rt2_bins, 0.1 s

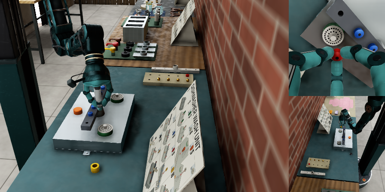R 266 -356 972, 2 6 -100, -6 100 6, 12, tips 0 -14 152, 13 8 152, -12 7 152. Base. Camera 335 -1260 1504, 9 87 -49, 99 -10 0

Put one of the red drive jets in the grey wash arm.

0 117 124 125 125 128 126 254 128 128 128 128 128 128 128 128 128 128 128 128
